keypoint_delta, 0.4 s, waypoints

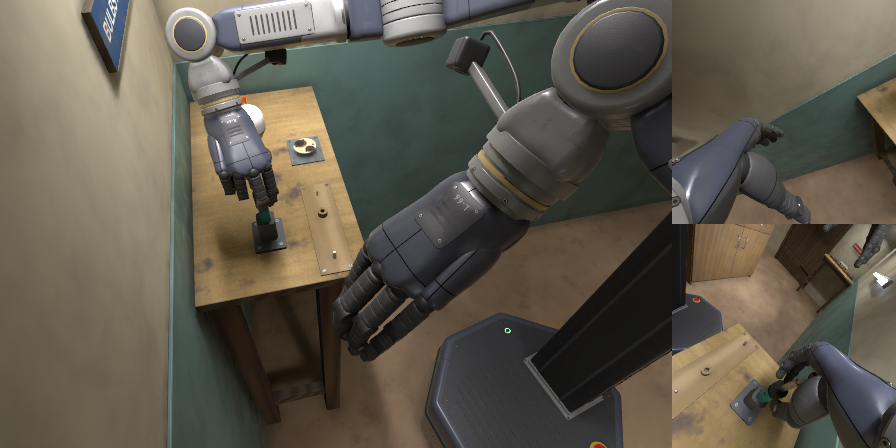R -124 502 463, 0 100 0, 46 0 -89, 28, tips 14 25 124, 24 68 125, 7 68 125, -10 40 66, -21 39 59. L 59 346 193, 0 100 0, 91 0 42, 96, tips 15 12 123, 21 -106 124, 4 -106 125, -13 -107 122, -28 -104 102. Base. Camera 619, 0 78 62, 100 0 0

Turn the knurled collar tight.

R501500501497501505501501497t500500500i500499500m500500500r500501500l500500500 L501499502500501499499501499 B500500500
